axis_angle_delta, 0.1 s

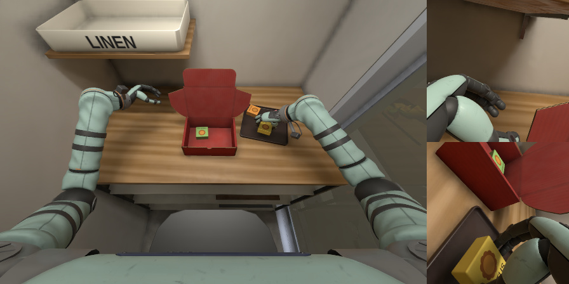R 526 -228 880, 25 -11 -96, 39 92 -1, 51, tips 12 2 105, 18 66 105, 3 67 105. L 570 217 1000, 21 -79 -57, -97 -25 0, 32, tips 13 -17 104, 18 -61 105, 3 -61 105. Base. Head 0 52. Camera 115 0 1389, 54 0 -84, 0 -100 0

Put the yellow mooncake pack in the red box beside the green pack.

right position: -0.8 1.5 3.4; rotation: 0.01 0.01 1.00 2.5; gripper: 3.6; thumb: 0.0 1.1 0.0; index: 0.0 -0.8 -0.1; middle: 0.0 -0.2 0.0
left position: 0.0 0.0 0.0; gripper: 3.2; thumb: 0.0 0.1 0.0; index: 0.0 0.0 0.0; middle: 0.0 0.0 0.0
base: 0.0 0.0 0.0
